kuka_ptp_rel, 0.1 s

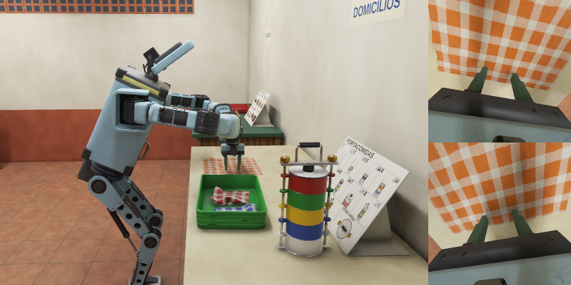R joints 112 32 -102 98 84 -77 -22, 503 -142 31, -1 0 -100, 100 -3 -1, 52. L joints 106 22 -93 90 80 -83 -23, 516 77 36, 1 0 -100, -100 3 -1, 52. Torso joints 412. Base. Camera 264 -1730 580, 9 96 -25, 100 -9 0

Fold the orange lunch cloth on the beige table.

R: PTP_REL {A1 -0.22, A2 -0.09, A3 -0.05, A4 -0.25, A5 -0.16, A6 0.15, A7 -0.10}
L: PTP_REL {A1 -0.16, A2 -0.04, A3 -0.06, A4 -0.10, A5 -0.14, A6 0.13, A7 -0.03}
